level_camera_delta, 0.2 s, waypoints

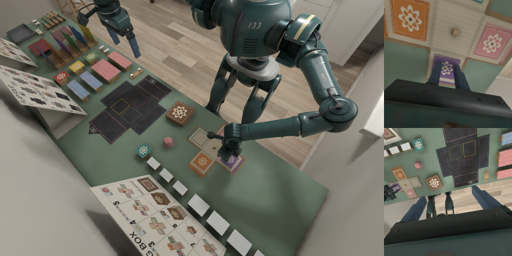R -268 424 583, 0 100 0, -74 0 67, 110. L 96 800 308, 1 100 1, 64 -2 77, 29. Base. Camera 1643, -7 87 49, 100 8 0

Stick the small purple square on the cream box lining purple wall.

R500500500 L499510497499500501500 B499500500
